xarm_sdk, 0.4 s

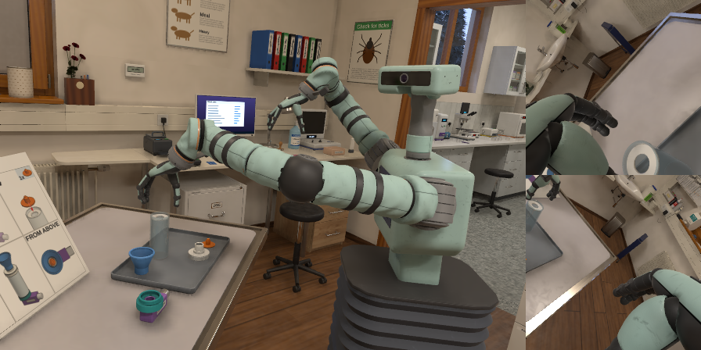R 381 -139 322, 0 0 -100, 100 0 0, 81, tips 13 -10 103, 18 89 104, 3 90 105. L 668 162 150, 0 0 -100, -100 8 0, 66, tips 13 1 104, 18 -78 105, 4 -79 106. Base. Camera 364 1076 471, 6 -97 -24, -99 -8 9
right.set_servo_cartesian([380.9, -138.5, 321.5, -179.9, -0.2, 90.1])
right.set_gripper_position(850)
right.move_thumb(12.6, -10.3, 103.3)
right.move_index(17.8, 89.0, 104.3)
right.move_middle(3.4, 89.6, 105.3)
left.set_servo_cartesian([668.0, 161.7, 150.1, 179.9, 0.2, -94.8])
left.set_gripper_position(701)
left.move_thumb(13.0, 0.5, 104.2)
left.move_index(18.2, -78.3, 105.5)
left.move_middle(3.5, -78.7, 105.6)
base.move(0.0, 0.0, 0.0)

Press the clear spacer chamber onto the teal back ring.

right.set_servo_cartesian([381.0, -138.9, 321.4, -179.8, -0.2, 90.1])
left.set_servo_cartesian([667.9, 162.0, 142.3, 180.0, 0.3, -94.8])
left.set_gripper_position(674)
left.move_thumb(13.0, -1.5, 104.2)
left.move_index(18.2, -78.1, 105.5)
left.move_middle(3.5, -78.5, 105.6)
